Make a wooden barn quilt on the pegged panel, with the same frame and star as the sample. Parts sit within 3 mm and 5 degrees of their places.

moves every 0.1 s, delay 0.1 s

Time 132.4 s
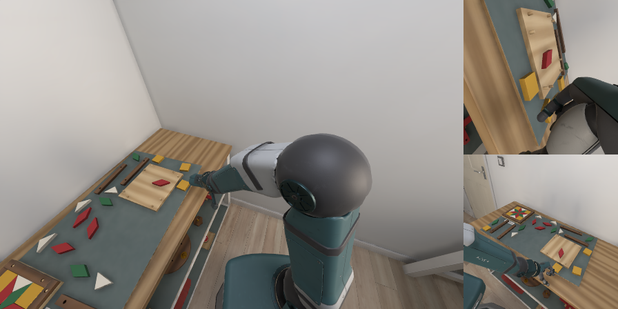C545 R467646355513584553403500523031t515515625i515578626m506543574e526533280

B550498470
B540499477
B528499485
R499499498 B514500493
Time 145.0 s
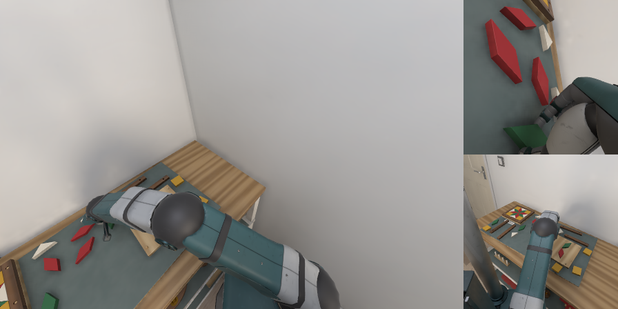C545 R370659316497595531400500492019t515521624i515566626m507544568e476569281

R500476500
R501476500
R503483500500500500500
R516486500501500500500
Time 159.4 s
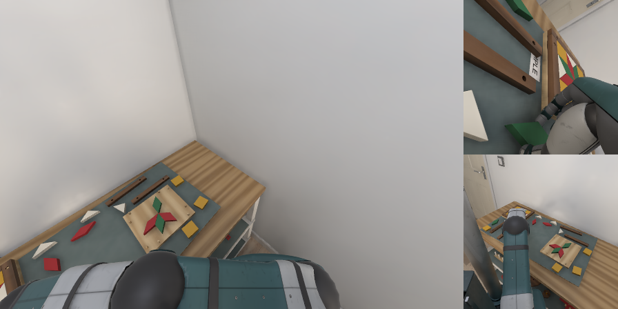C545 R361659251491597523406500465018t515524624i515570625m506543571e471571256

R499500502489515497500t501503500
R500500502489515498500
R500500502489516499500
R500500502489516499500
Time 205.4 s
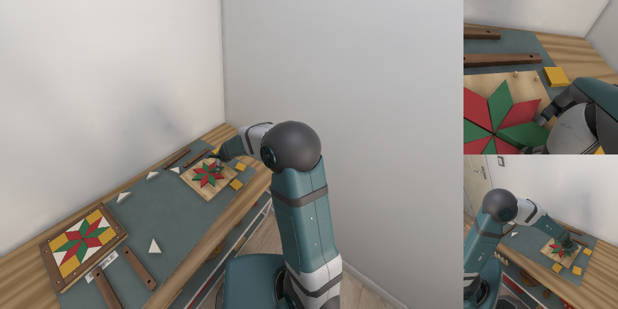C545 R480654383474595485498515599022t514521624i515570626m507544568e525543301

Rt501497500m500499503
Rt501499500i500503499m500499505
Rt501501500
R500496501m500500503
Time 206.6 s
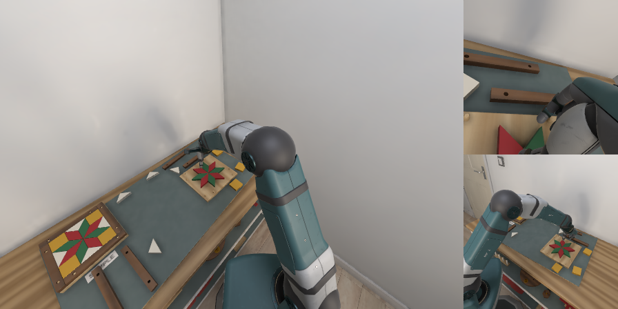C545 R455646387487598485470510595026t515518624i515576625m507543574e517547304

R431500497506480496500
R432500494506480497500
R432500491507480497500
R433501489507481498500
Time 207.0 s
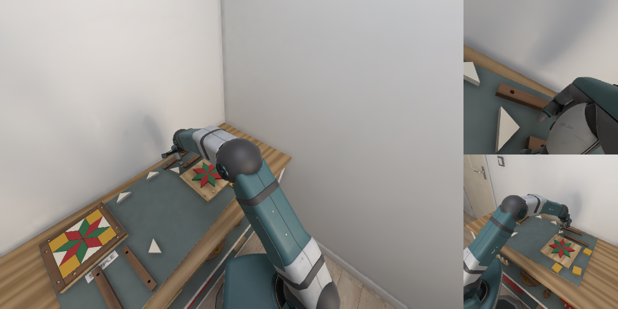C545 R424646386497600492441505581026t515518624i515576625m507543574e500560308

R434504486507481498500
R441512485507483498500
R455525487505487499500
R472527491503492500500
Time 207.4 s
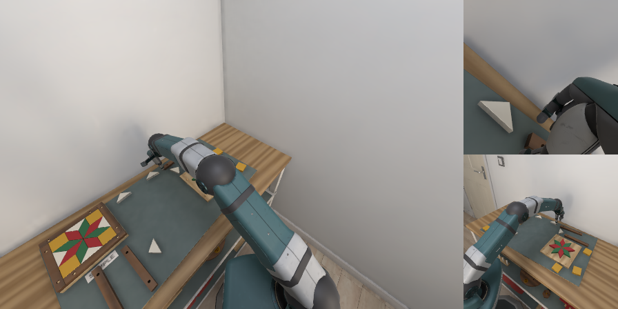C545 R401651381502600500424501565026t515518624i515576625m507543574e488575309

R488516495
hold
R500499499
hold
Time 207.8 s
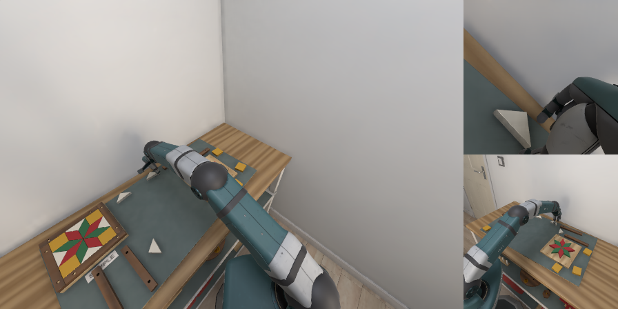C545 R398655380502600502422500563026t515518624i515576625m507543574e486578309

hold
hold
R500501500t500505500i500496500
R500502500
Rt500505500i500496500
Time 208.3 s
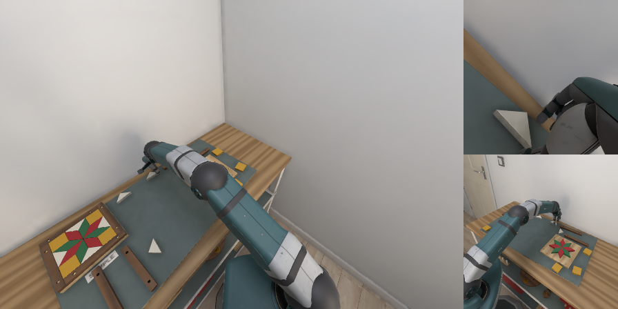C545 R397656380502600501422500563022t515521624i515573625m507543574e486578309

R501501500t500504500i500496500
R501504500t500503500i500496500
R501507500i500498500
R500508500t500504499i500497499m500500498
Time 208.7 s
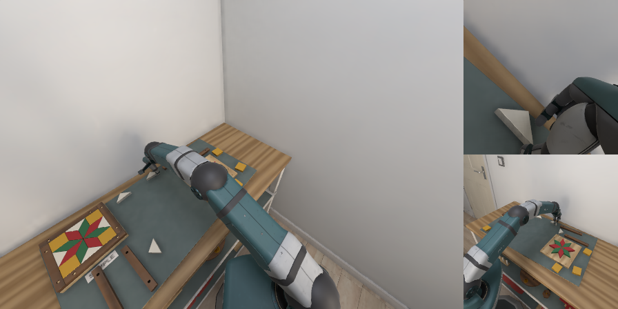C545 R398657380502600501422500563017t515525625i515569625m507543574e486578309

R500507500501499500500t500502500i500499500m499500500
R498504500504494498500t500503499i500497500m500500498
R496501500507489496500m500500498
R495500499508486494500t500498500i500500501m500500501
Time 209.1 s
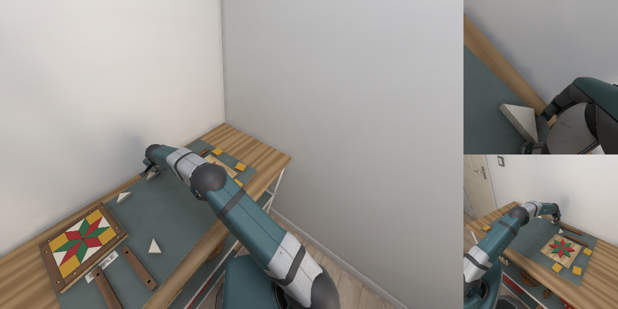C545 R397659380503600505419500558013t515528624i515567625m506543572e485579309

R495500499509486494500
R495500499509486495500i500501500
R496500498510486496500
R496500498510486496500
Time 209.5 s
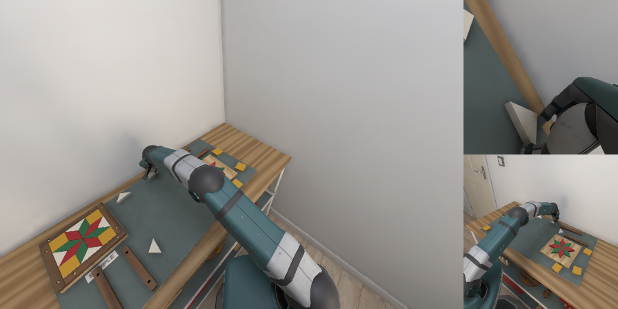C545 R395659380508598519409500541015t515526624i515568626m506543574e484581308

R496500498511486496500
R496501497511486497500
R496501497511487497500
R497500497512488498500
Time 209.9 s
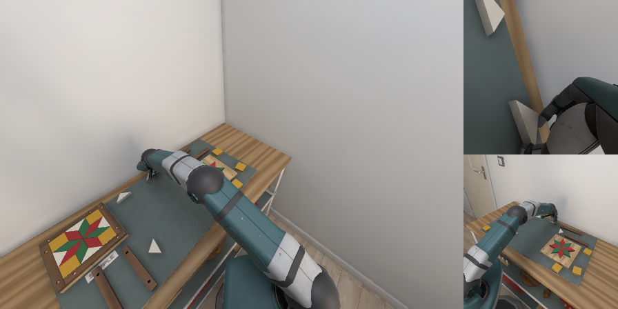C545 R393659380507592538402500519015t515526624i515568625m506543574e484579307

R497500497512488498500
R498501496513488499500
R498502496513489499500
R498501497513490500500
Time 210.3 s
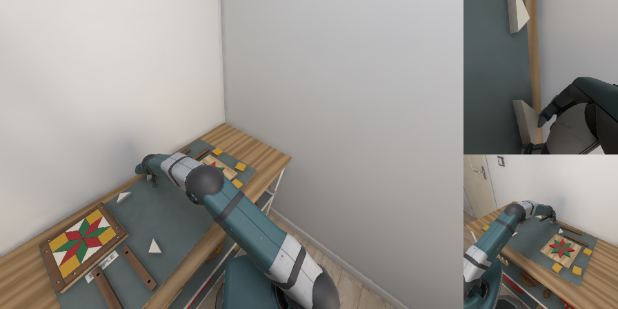C545 R392660379501584555400500502015t515526624i515568625m506543574e484576305

R498499497512491500500
R499493498508495500500
R500486499502499500500
R499480499493504500500
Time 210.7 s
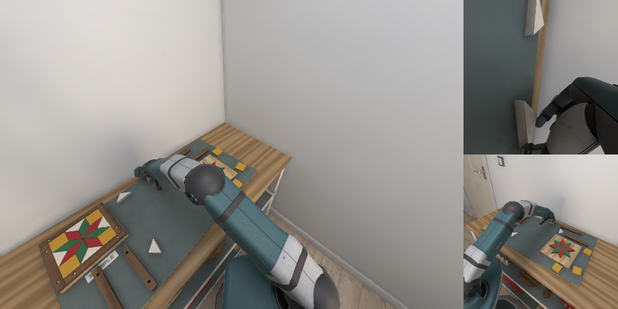C545 R391656379496577564400500494015t515526624i515568625m506543574e485573303

R497480498486509500500
R495486497481514501500
R495495496479517501500
R495506496481516502500
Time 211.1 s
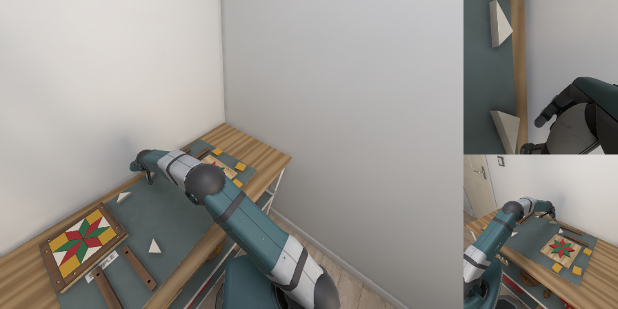C545 R390651377505590543401500512015t515525624i515568625m506543574e484575304

R496513496486514502500
R498510498492509502500
R499503499
R500500500
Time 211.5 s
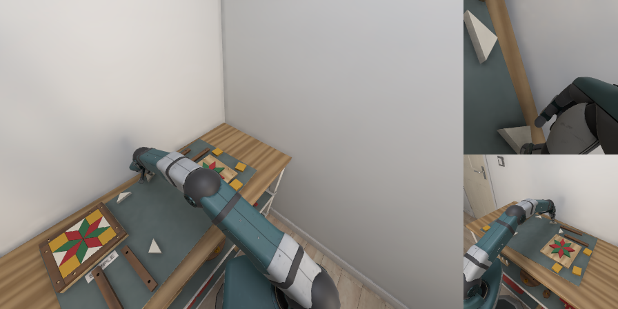C545 R389655375508595529403500525015t515526624i515568625m506543574e482580305

hold
hold
hold
R501500499501499500500t500494500i500507500
R501501499t500491500i500509500
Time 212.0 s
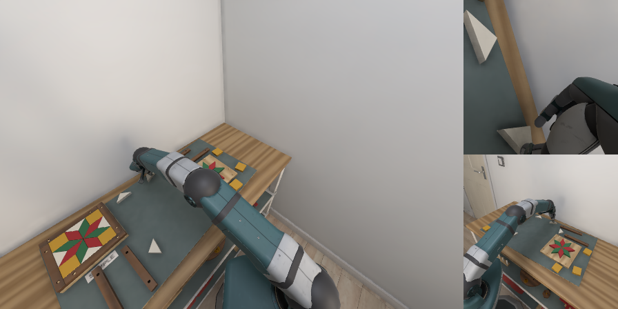C545 R389655375508595530403500525015t515526624i515568625m506543574e482580305

R501505499501499500500
R501508500
R500509500
R500507500
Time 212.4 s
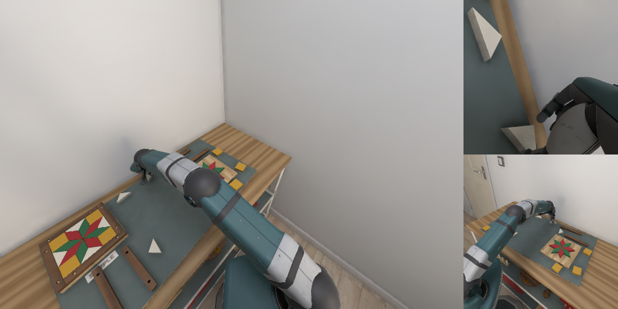C545 R389657375507595531403500524028t515517624i515577625m506543574e482580305

hold
hold
hold
hold
hold
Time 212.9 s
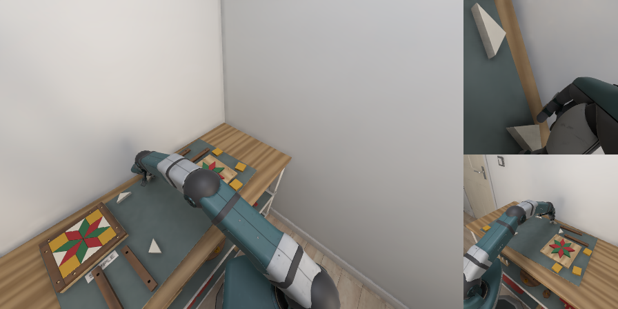C545 R389659375507595531403500524028t515517624i515577625m506543574e482581305

hold
hold
hold
R500500499
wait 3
Rt500505500i500495500
hold
Rt500505500i500495500
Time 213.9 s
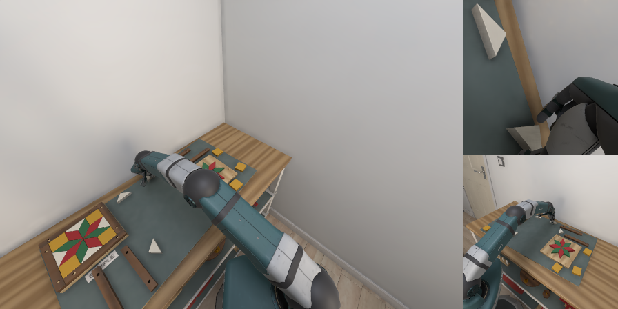C545 R389659375507595531403500524024t515520624i515573625m506543574e482580305

Rt500504500i500495500
Rt500503500i500495500
Rt500503500i500495500
Rt499500500i500499500
Rt500502500i500498500m500500499
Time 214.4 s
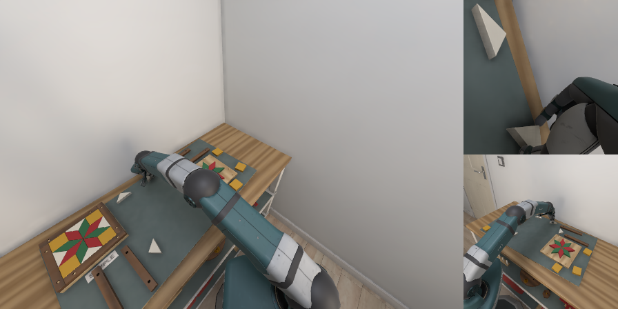C545 R389659375507595531403500524019t515522624i515570626m506543574e482580305

Rt500503499i500497499m500500498
Rm500500497
hold
Rt500503500
hold
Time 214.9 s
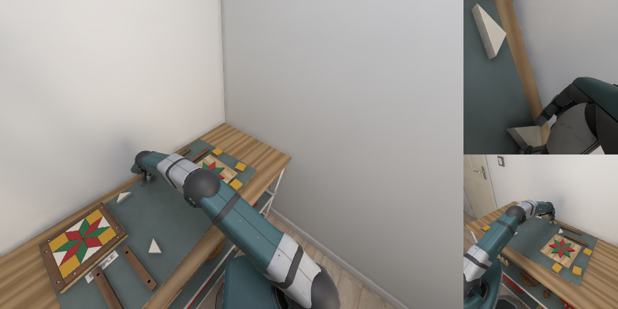C545 R389659375507595531403500524019t515523624i515569625m506543571e482580305

hold
hold
hold
R501496500
R502490501
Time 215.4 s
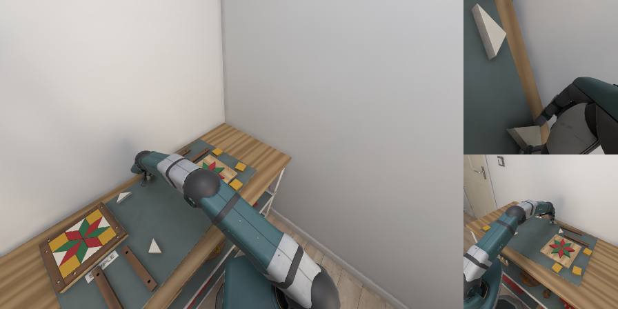C545 R389659375507595531403500524018t515523624i515569625m506543571e482580305

R510477502500501500500
R522467503500503501500
R540470505501505503500
R555482505502507504500
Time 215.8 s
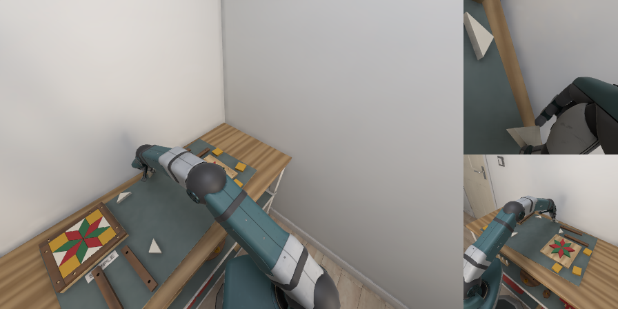C545 R395649376507595531404498527018t515523624i515569625m506543571e485573304

R564493505502508504500
R566497503502509504500
R566500501501509504500
R566501498502509503500
